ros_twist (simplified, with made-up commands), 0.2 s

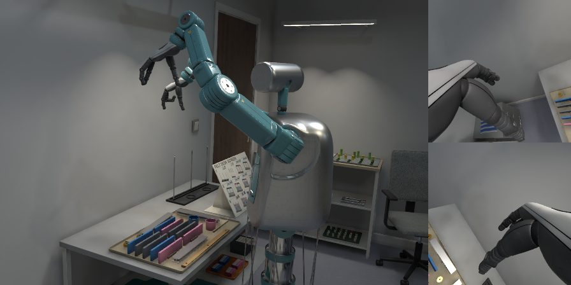R 504 -211 581, 0 -1 -100, 100 -5 0, 50, tips 15 1 126, 15 87 125, 6 44 74. L 478 184 705, 0 0 -100, -100 0 0, 96, tips 15 12 123, 21 -106 124, 4 -106 125. Base. Camera 201 1512 750, 6 -98 -18, -100 -7 4

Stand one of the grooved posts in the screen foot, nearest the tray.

right_twist: {linear: {x: 0.011, y: -0.038, z: -0.240}, angular: {x: -0.03, y: 0.01, z: -0.13}}
right_gripper: {position: 0.044}
right_thumb: {thumb_x: 0.000, thumb_y: 0.000, thumb_z: 0.000}
right_index: {index_x: -0.005, index_y: -0.006, index_z: -0.002}
right_middle: {middle_x: 0.000, middle_y: 0.000, middle_z: 0.000}
left_twist: {linear: {x: 0.000, y: 0.000, z: 0.000}, angular: {x: 0.00, y: 0.00, z: 0.00}}
left_gripper: {position: 0.096}
left_thumb: {thumb_x: 0.000, thumb_y: 0.000, thumb_z: 0.000}
left_index: {index_x: 0.000, index_y: 0.000, index_z: 0.000}
left_middle: {middle_x: 0.000, middle_y: 0.000, middle_z: 0.000}
cmd_vel: {linear: {x: 0.000, y: 0.000}, angular: {z: 0.00}}
